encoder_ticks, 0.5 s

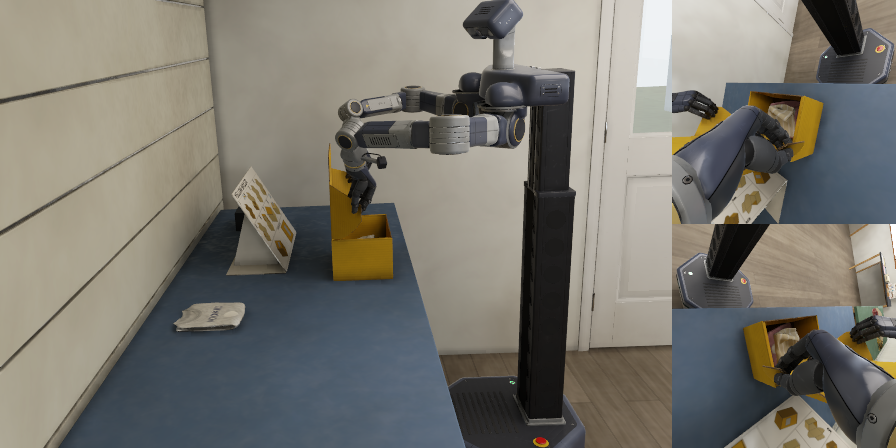R joints 52 93 -92 88 -61 77 78, 477 -192 240, 35 -1 -94, -59 77 -23, 0, tips 15 39 125, 21 53 126, 4 54 126, -13 52 122, -28 50 109. L joints 50 95 -94 88 -59 74 78, 480 179 239, 35 1 -94, 60 77 23, 0, tips 15 -41 123, 21 -56 125, 4 -56 125, -13 -55 122, -27 -55 109. Torso joints 637. Base. Camera 497 1956 728, 2 -96 -29, -100 -1 -4
2641,3110,1004,3049,1348,2922,2935,0,15,39,125,21,53,126,4,54,126,-13,52,122,-28,50,109,2617,3133,979,3044,1374,2894,2938,0,15,-41,123,21,-56,125,4,-56,125,-13,-55,122,-27,-55,109,637,0,0,2048

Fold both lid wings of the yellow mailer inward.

2650,3146,980,3160,1304,2793,3182,0,16,52,121,20,48,124,4,53,125,-12,48,120,-28,50,109,2624,3176,953,3157,1332,2756,3188,0,15,-50,120,21,-52,123,4,-55,124,-12,-53,121,-27,-55,109,637,0,0,2048
